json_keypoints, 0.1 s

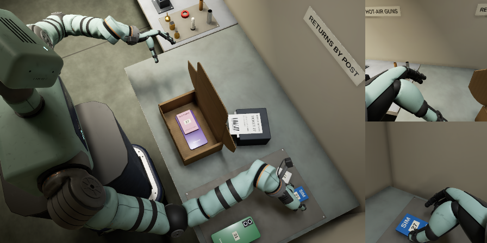R 635 -441 61, 59 1 -81, 0 -100 0, 38, tips 13 4 105, 13 74 105, 5 37 62. L 442 199 159, 35 -61 -71, -87 -50 0, 81, tips 13 10 103, 18 -89 104, 3 -89 105. Base. Camera 269 -419 1019, 13 36 -92, 91 -40 -3
{"right": {"points": [564.0, -441.7, 157.6, 634.6, -411.9, 60.8, 634.9, -470.1, 60.6], "thumb": [12.7, 4.5, 104.7], "index": [12.8, 73.6, 105.3], "middle": [5.0, 36.8, 62.1]}, "left": {"points": [399.6, 272.4, 244.0, 398.3, 173.8, 159.1, 485.4, 224.2, 158.9], "thumb": [12.8, 10.3, 103.3], "index": [17.8, -89.0, 104.3], "middle": [3.4, -89.5, 105.3]}, "base": [0.0, 0.0, 0.000]}

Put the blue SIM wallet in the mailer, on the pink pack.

{"right": {"points": [566.7, -441.1, 151.3, 637.4, -411.5, 54.5, 637.5, -470.0, 54.3], "thumb": [12.7, 3.7, 104.7], "index": [12.8, 73.8, 105.3], "middle": [5.0, 36.8, 62.2]}, "left": {"points": [399.5, 272.3, 243.9, 398.4, 173.8, 159.0, 485.5, 224.2, 158.9], "thumb": [12.7, 10.2, 103.3]}, "base": [-0.2, 0.0, 0.000]}
